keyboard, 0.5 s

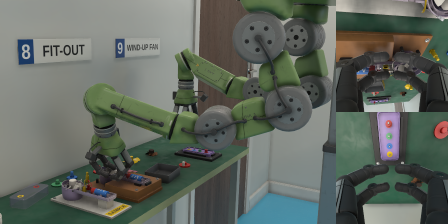R 70 353 1539, 0 100 0, -51 0 -86, 9, tips 18 -12 130, 18 13 130, -18 12 130, -18 -12 131. L -151 406 1146, 8 93 35, -88 -10 46, 7, tips 18 11 130, 18 -12 131, -18 -11 131, -18 11 130. Base. Camera 1255, 0 19 98, 100 -2 0

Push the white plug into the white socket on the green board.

L> d3 r6 s2 k15 q8 j3 x1 index 0 1 -1
